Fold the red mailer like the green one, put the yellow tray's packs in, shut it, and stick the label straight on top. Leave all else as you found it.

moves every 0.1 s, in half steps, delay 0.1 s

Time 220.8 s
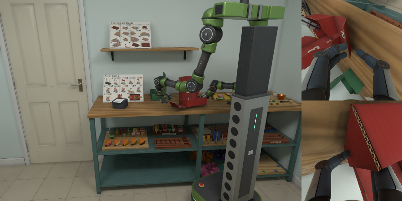C517 R630652747443569544422471445004t500489642i512510645m488510645e708591654 L540642706560570540430570483020t500519645i512482647m488482646e583588629

hold
hold
hold
hold
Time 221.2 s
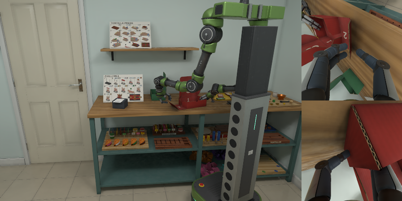C517 R630654747440562550424474441004t500489642i512510645m488510645e710590652 L540642707560570540430570483020t500519645i512482647m488482646e583588629

hold
R501502497500498500500t500509496i500491496m500490496
Rt500501500i500499500m500499500
Rt500499500i500501500m500501500
Rt500498500i500503500m500502500
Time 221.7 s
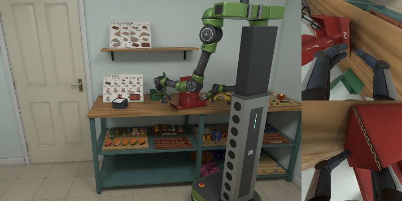C517 R629654747439562550424474440005t500488642i512510645m488510645e710590652 L540642707560570540430570483020t500519645i512482647m488482646e583588629

Rt500497500i500504500m500503500
Rt500493501i500508500m500509500
Rt500489503i500511501m500510501
Rt500491503i500509501
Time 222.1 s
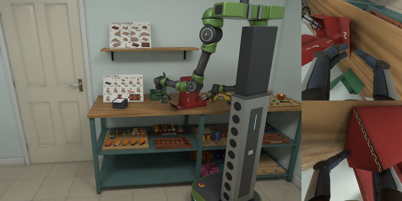C517 R629655747439562550424474440013t500484642i512515645m488514646e710590652 L540642707560570540430570483020t500519645i512482647m488482646e583588629

Rt500496502i500505501
hold
Rm500501500
Rm500501500
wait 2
R502500499
hold
